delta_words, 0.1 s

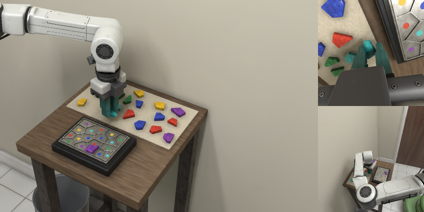R -114 786 944, 0 100 0, -67 0 -74, 20. Base. Camera 836, 3 63 78, 100 -4 0

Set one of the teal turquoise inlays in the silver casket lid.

R right 1 up 20 near 42 cw 18 close 5 B500500500
